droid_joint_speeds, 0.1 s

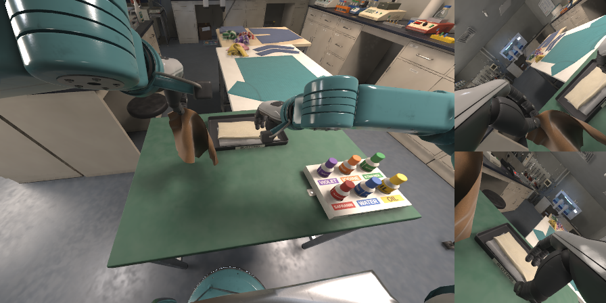R joints 97 51 -79 136 47 -88 76, 493 -159 958, 17 0 -99, 98 10 17, 42, tips 16 20 124, 21 75 125, 4 77 125. L joints 115 27 -76 126 59 -102 86, 486 52 1068, 24 0 -97, -96 11 -24, 0, tips 16 -42 123, 21 -56 125, 4 -53 124. Torso joints 214. Base. Head -8 50. Camera 185 -11 1263, 64 -9 -77, -14 -99 0

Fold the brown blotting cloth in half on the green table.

[-0.07, 0.15, -0.02, 0.05, -0.11, 0.13, -0.03, 0.53, 0.000, 0.000, 0.000, 0.000, 0.000, 0.000, 0.000, 0.000, 0.000, -0.02, -0.14, -0.16, -0.09, 0.02, 0.13, 0.12, 1.00, 0.000, 0.000, 0.000, 0.000, 0.000, 0.000, 0.000, 0.000, 0.000, -0.003, 0.000, 0.000, 0.00, 0.00, 0.00]
